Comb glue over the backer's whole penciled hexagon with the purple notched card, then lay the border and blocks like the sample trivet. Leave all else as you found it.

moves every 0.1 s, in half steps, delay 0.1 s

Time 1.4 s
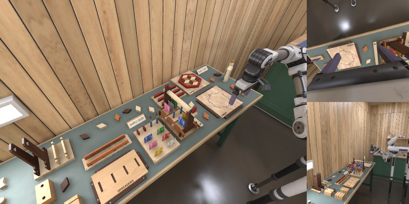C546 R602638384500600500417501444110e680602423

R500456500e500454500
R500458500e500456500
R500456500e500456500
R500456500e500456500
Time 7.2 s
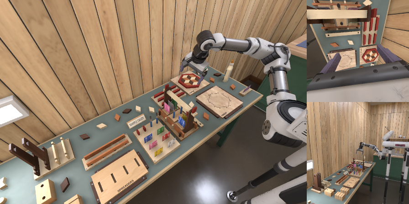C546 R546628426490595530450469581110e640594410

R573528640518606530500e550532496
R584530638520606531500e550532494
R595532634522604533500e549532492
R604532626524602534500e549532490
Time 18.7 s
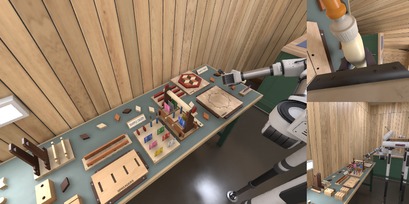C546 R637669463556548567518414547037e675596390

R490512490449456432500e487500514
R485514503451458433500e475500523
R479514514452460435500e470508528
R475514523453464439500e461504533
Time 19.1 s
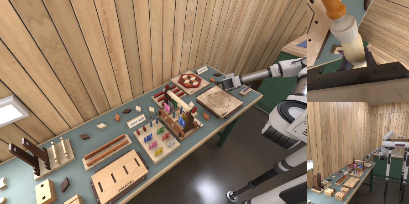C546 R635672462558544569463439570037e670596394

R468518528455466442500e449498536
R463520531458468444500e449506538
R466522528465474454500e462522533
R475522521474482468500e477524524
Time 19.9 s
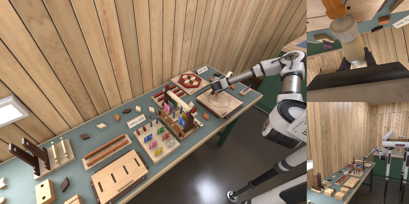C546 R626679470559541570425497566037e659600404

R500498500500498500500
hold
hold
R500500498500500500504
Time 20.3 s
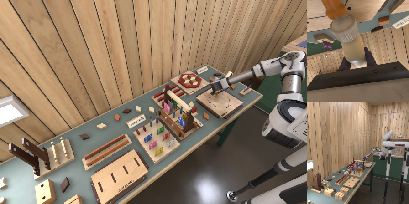C546 R626679470558541570424497565037e659600404

R502500502
R493500523
R484498546
R479498551
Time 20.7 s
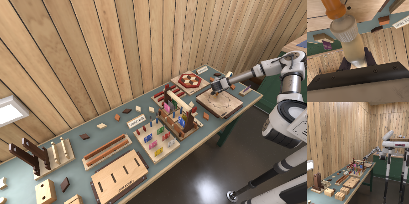C546 R624679474559541570424497565037e657601405

R488500540
R505498524
R527498510
R540498504
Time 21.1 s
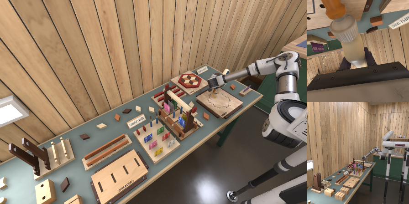C546 R624679480559541570424497565036e656601406

R540498502
R540498502
R538500502
R540500502e524498485
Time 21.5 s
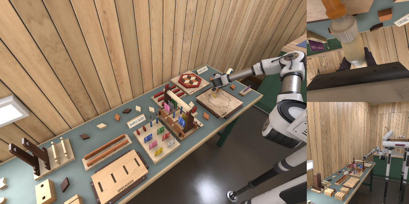C546 R632679480558541570424497565036e660600403

R539500500e532510482
R536498485e544518476
R533498470e545510473
R531498459e536500473
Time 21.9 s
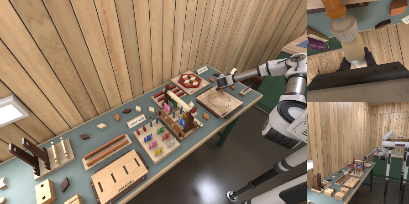C546 R640679478558541570424497565036e668602398

R531498459e526488475
R531500459e524486474
R531500459e524488474
R531500459e526492473
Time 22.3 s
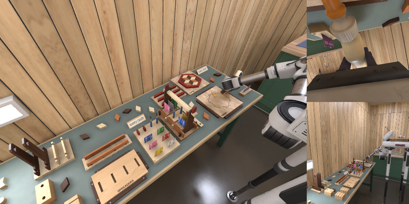C546 R646679470558541570424497565036e674599393

R529498461e533504470
R514500462e532516474
R496500462e519518486
R483500464e505510497
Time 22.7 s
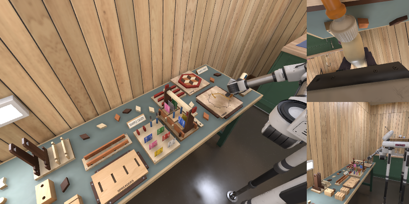C546 R650679463558541570424497565036e680601388

R481498465e502506500
R483500466e500504502
R485500466
R485500464
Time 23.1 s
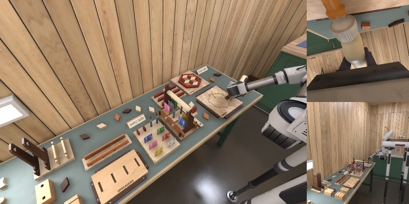C546 R646679456558541570424497565036e680601388

R481498465
R462500478e470498526
R443500490
R429500497
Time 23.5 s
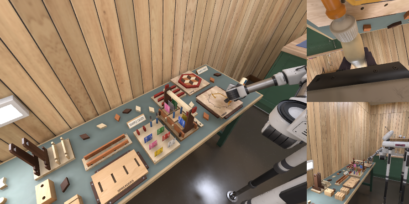C546 R641679450558541570424497565036e676601392

R429500497
R429498496e445516546
R433498498e436496544
R447498509e444490533
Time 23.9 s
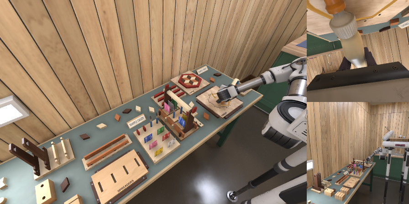C546 R625679450559541570424497565037e665604401

R467498520
R480500527
R480500527
R478500528
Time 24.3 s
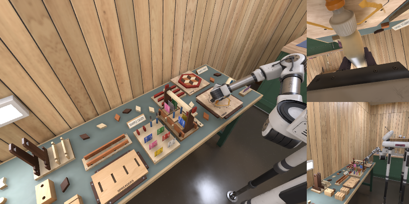C546 R620679454559541570424497565036e659604405

R478498526
R478498526
R482498527
R499498533
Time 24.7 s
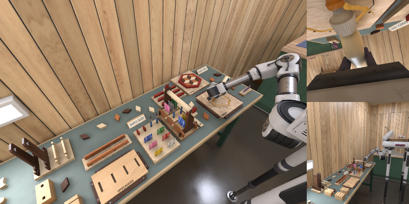C546 R616679459559541570424497565036e655605407

R521498537
R535498538
R533498536
R522498523
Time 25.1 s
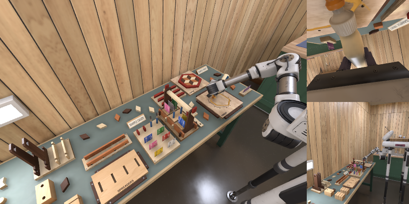C546 R619679466559541570424497565036e657603405

hold
hold
hold
R511500515
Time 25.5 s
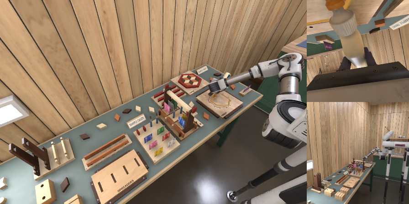C546 R621679468558541570424497565036e658603405

R524500530e516504493
R535498540
R532498533
R522498503
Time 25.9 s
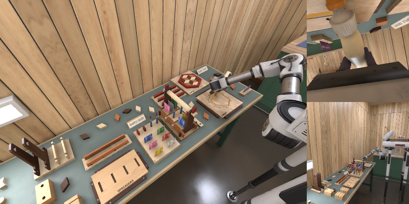C546 R626679474559541570424497565036e661603404

R508498469
R499498447
R499498445
R499500447
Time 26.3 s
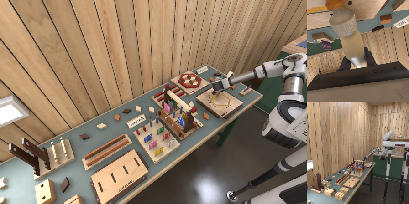C546 R628679468558541570424497565036e663602402

R499500447
R499500447
R502500451
R513500484
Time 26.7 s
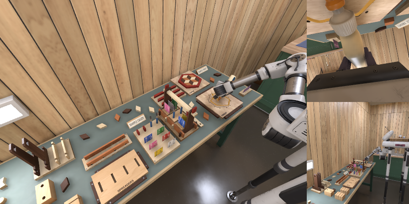C546 R628679456558541570424497565036e665600400

R524500521
R530498543e514502491
R531498545
R531498545500500500500
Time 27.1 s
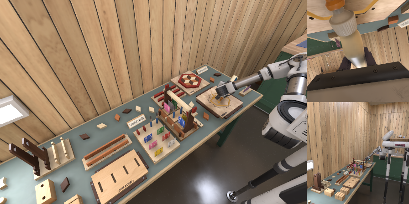C546 R632679461559541570424497565036e667600398

R531498545
R529498545
R527498538
R515498507
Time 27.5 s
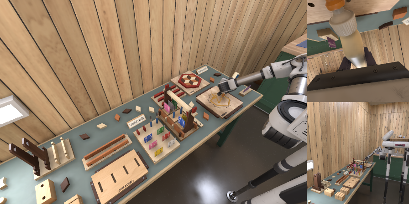C546 R638679470559541570424497565036e668600397

R499500473
R490500451
R486498448
R486498450
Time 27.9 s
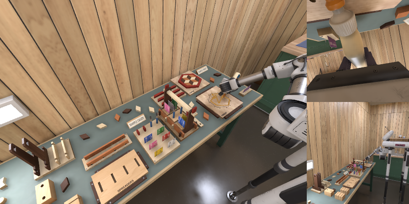C546 R638679465559541570424497565036e670599396

R487500452
R488500450
R491500455
R503500484
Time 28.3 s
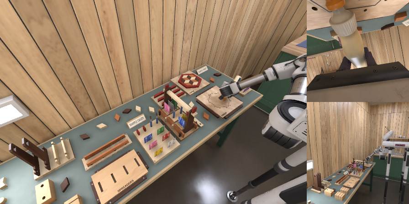C546 R636679455559541570424497565036e670598396

R518500520e510502492
R528498541e510500490
R530498543e510500490
R528498541
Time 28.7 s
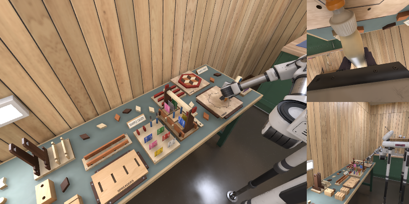C546 R640679460559541570424497565036e672598394

R528498541
R528498541
R525498536
R512500511
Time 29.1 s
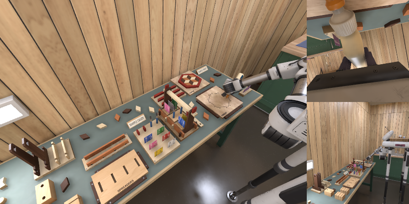C546 R645679467559541570424497565036e673598393

R497500485
R489500467
R487498465
R487500465
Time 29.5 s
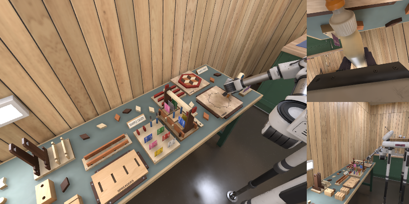C546 R645679465559541570424497565036e673597392

R489498465
R489500465
R489498465500500500508
R489500467
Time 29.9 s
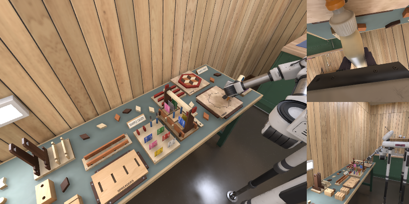C546 R643679458559541570424497565036e673597392

R489496467
R489496465
R489492467
R492496478
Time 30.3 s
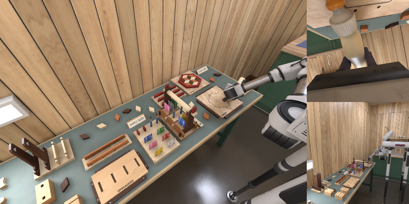C546 R640678450558541570424497565037e673596392

hold
R500500500
Re504506499
hold
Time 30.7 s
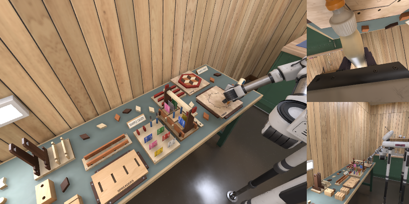C546 R640678449559541570424497565037e673596392

hold
hold
R500496500
R500494500502502500500
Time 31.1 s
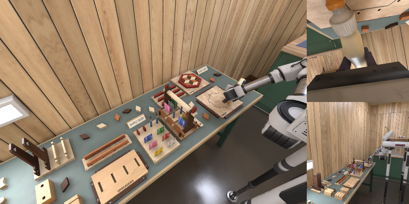C546 R640678449559541570424497565037e674596392

R500490500507506508500
R500486498513510517500
R500478498526518534500
R500474498538528551500
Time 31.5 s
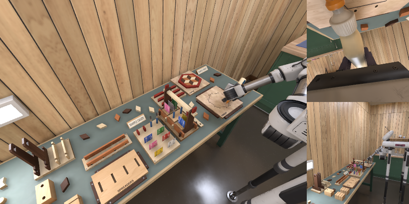C546 R640675449559541570430482569037e676597390

R500476498548538565500
R500478500553542570500e538540475
R500482502556544573500e524522481
R500482508558546573500e511500488
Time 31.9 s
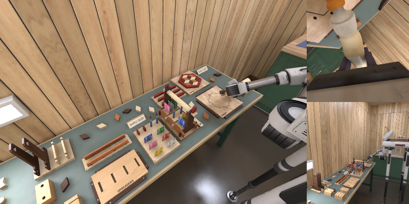C546 R640671449558545568464439571037e684604385

R502486519556548575500e506500491
R503488533556548573500e507508495
R506492548556550573500e504518501
R505490562556550573500e505532505
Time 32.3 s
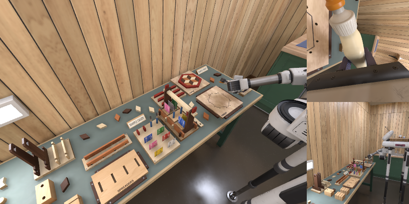C546 R640668455556549567531413538037e685606384

R507492573554552573500e498528512
R508494581554552573500e494544517
R507498591555554571500e493568523
R510502600555554571500e486588530
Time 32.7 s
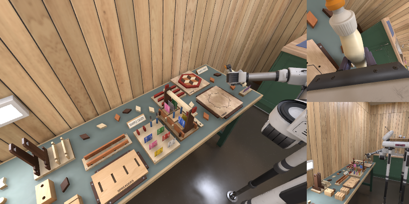C546 R641667469555553565573432495037e685615387

R510510610553556568500
R512518617552556566500e460570543
R510532619545548556500e449548549
R511542615536536542500e448540544
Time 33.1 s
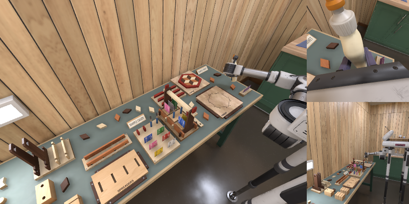C546 R644671494554557562581486443037e678630395

R506558587527518520500e451516541
R505570556518506502500e461494531
R501562525510500492500e476492517
R500546508e486506509
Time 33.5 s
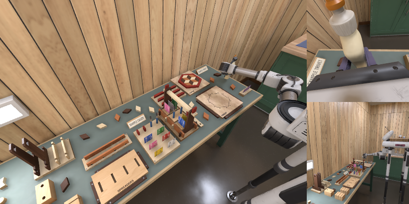C546 R645683507555552565576500435037e669632401

R498530500500498498500e493504505
R498516500500498500517e498494502
R500504500e500490500
R500500500500500500500
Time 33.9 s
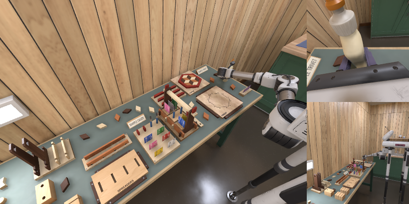C546 R645688507555552566577500436037e668632402

hold
hold
hold
hold
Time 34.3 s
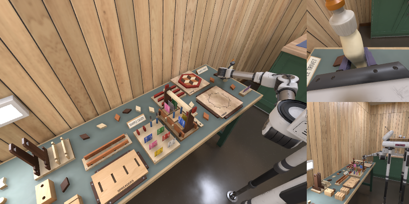C546 R645687507555552566576500436053e668631402

hold
R500498500
R498486498498500502500
R495468495
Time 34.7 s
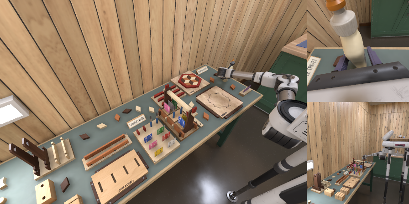C546 R645687507555552565577500436054e668631402

R492442490495500503500
R488418487495500505500
R487402483494500507500
R486396481495500505500
